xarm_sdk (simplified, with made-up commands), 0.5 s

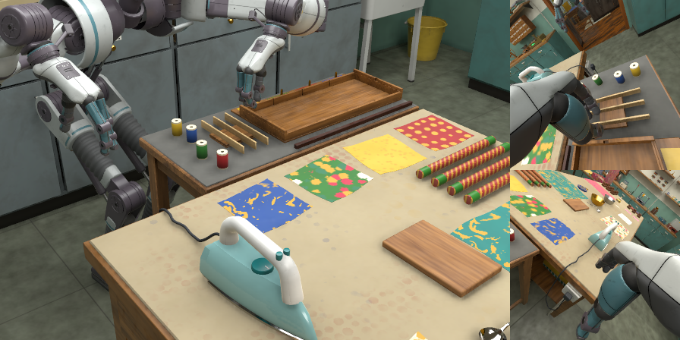R 603 -574 188, 0 0 -100, 100 0 0, 119, tips 21 -14 152, 30 130 154, 6 130 155. L 659 -60 103, 0 0 -100, -6 100 0, 20, tips 21 -38 153, 30 -78 155, 6 -78 155. Base. Camera 1597 -1317 808, -51 69 -51, 80 60 0
right.set_servo_cartesian([602.9, -574.0, 188.4, -180.0, 0.1, 90.0])
right.set_gripper_position(850)
right.move_thumb(21.2, -13.5, 151.9)
right.move_index(30.0, 129.5, 153.6)
right.move_middle(5.7, 130.2, 154.5)
left.set_servo_cartesian([659.4, -60.2, 103.4, 179.9, -0.1, -176.4])
left.set_gripper_position(140)
left.move_thumb(21.3, -37.8, 153.0)
left.move_index(29.7, -77.7, 154.5)
left.move_middle(6.0, -78.1, 154.7)
base.move(0.0, 0.0, 0.0)

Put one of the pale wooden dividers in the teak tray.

right.set_servo_cartesian([602.8, -574.3, 188.1, -180.0, 0.0, 89.9])
left.set_servo_cartesian([646.5, -76.0, 79.1, 180.1, -0.3, -192.3])
left.set_gripper_position(144)
left.move_thumb(21.5, -37.5, 153.1)
left.move_index(29.7, -77.9, 154.6)
